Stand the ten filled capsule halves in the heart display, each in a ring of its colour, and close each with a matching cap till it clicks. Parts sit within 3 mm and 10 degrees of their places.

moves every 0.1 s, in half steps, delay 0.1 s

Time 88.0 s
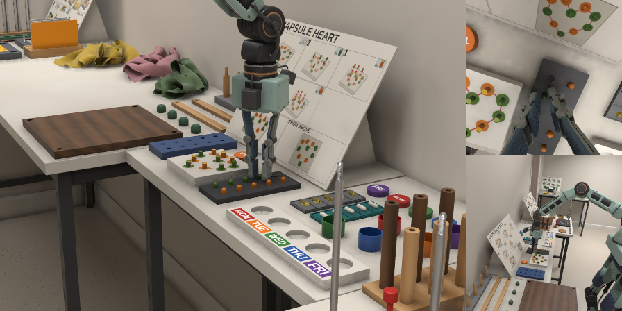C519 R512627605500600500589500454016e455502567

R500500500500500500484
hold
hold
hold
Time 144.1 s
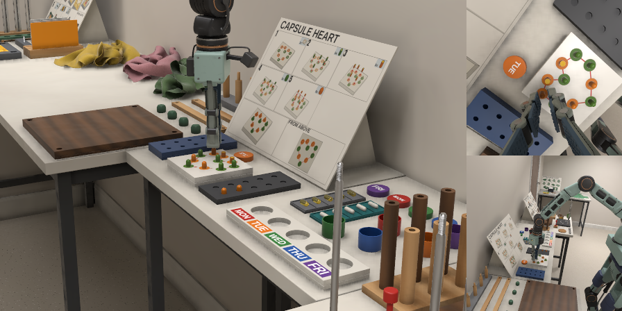C519 R490620634500600500487500401016e441487594

R521496425
R526498409
R528500403
R529500398
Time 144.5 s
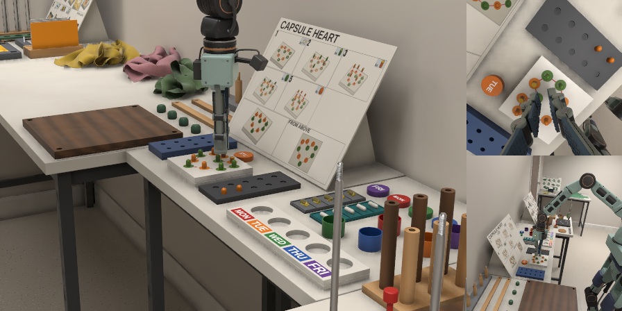C519 R494618616500600500487500401016e443484586

R527502401
R526504409e513504441
R521508428
R516508444
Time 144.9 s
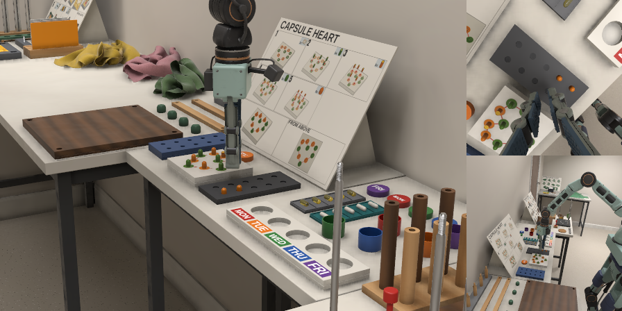C519 R500619596500600500487500401016e445484573

R509506469
R505506484
R502504494
hold
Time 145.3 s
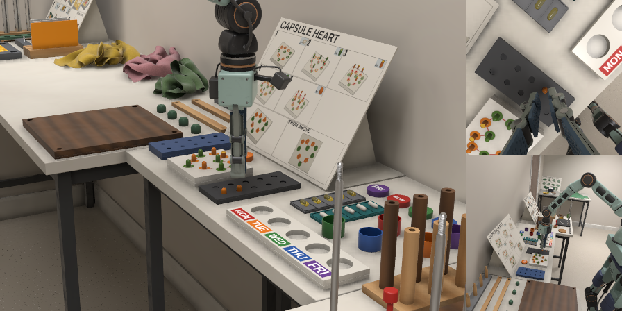C519 R502620590500600500487500401016e447485568

hold
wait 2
R499508502
R499518502
R500524500
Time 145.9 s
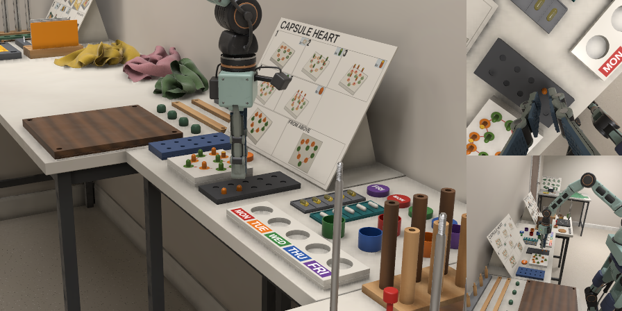C519 R502621590500600500487500401016e447485568

R500524500
R500522500
R502516501
R500510500
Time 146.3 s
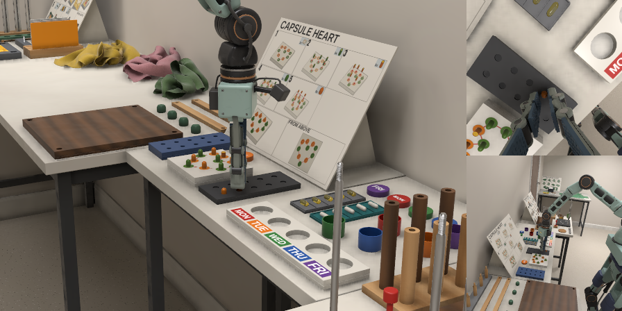C519 R502625590500600500487500401016e449489569

hold
hold
R500500500500500500484
hold
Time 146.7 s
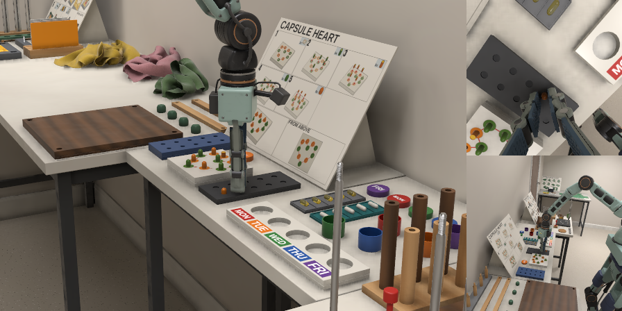C519 R502627590500600500487500401016e449489569

hold
hold
hold
hold
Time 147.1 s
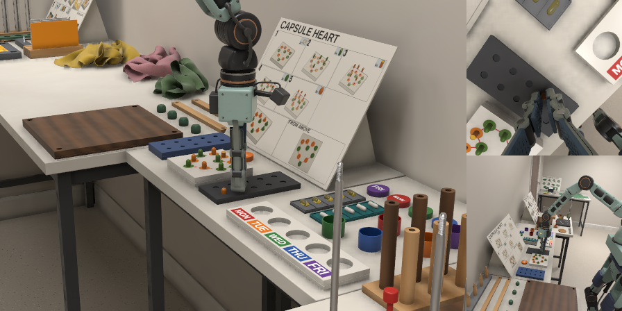C519 R502627590500600500487500401009e449490569

R500492500
R500484500
R500474503
R498470509
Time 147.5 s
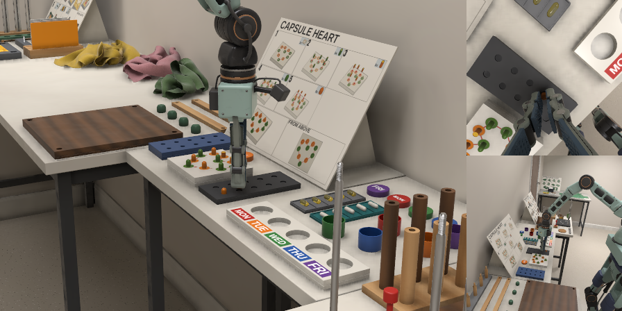C519 R502625590500600500487500401009e448488569

R495470526500504500500
R490476545500506500500
R486486566499508502500
R484496582499510502500
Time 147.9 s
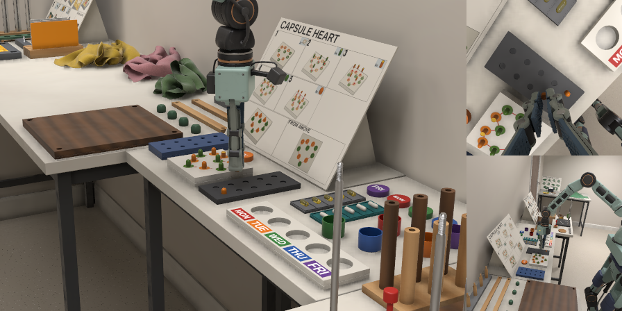C519 R501619597500600500484500401009e446484572

R482500590500510500500
R482500590501512498500
R482500588501512498500e493510545
R484502582502510501500e493512541
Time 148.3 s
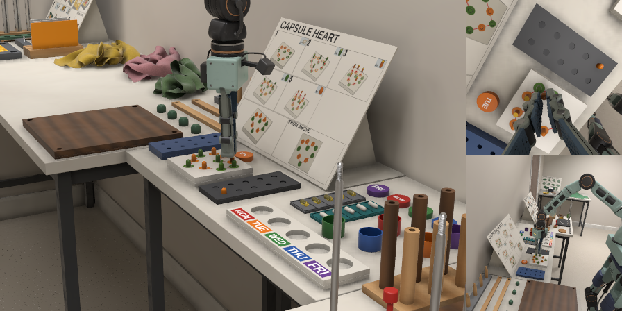C519 R497619614500600500477500403009e444485584

R488502567502508501500e493512538
R490504548e495510529
R493504528501502498500e498506516
R499502514501502498500
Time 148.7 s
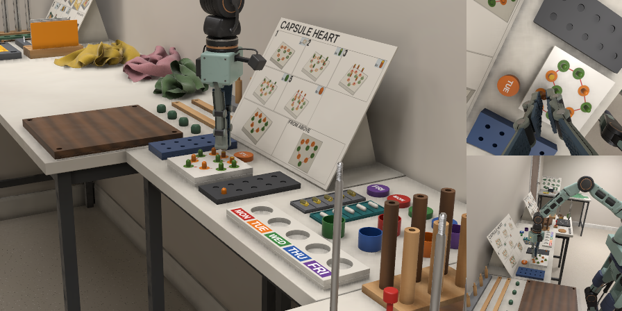C519 R494619628500600500471500404009e442488592

hold
hold
hold
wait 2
R500504500
